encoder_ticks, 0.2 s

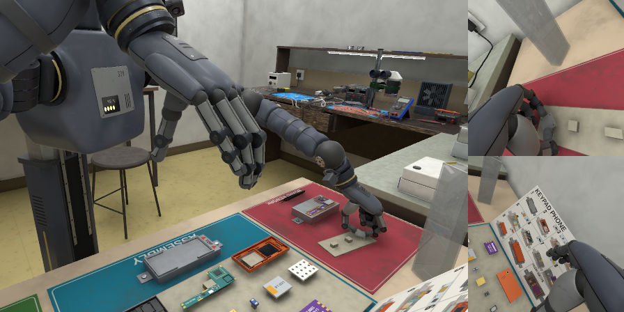R joints 73 62 -39 112 69 -98 38, 519 -323 1115, 0 0 -100, 100 0 0, 96, tips 15 -12 123, 21 106 124, 4 106 125, -13 107 122, -28 104 102. L joints 71 18 -87 50 53 -45 41, 743 139 791, 2 -1 -100, -100 7 -2, 10, tips 18 -29 107, 18 -64 108, 7 -43 71, -10 -40 63, -21 -39 57. Torso joints 661. Base. Camera 661 -616 1242, -32 88 -35, 93 36 4
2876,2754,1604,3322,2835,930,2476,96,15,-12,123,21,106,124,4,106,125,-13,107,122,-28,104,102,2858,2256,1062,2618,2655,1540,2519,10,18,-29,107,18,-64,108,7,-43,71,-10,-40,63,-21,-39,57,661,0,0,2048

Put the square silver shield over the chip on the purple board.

2876,2754,1604,3322,2835,930,2476,96,15,-12,123,21,106,124,4,106,125,-13,107,122,-28,104,102,2869,2265,1067,2638,2656,1523,2522,0,17,-31,105,19,-59,106,7,-43,68,-10,-40,61,-21,-39,55,661,0,0,2048
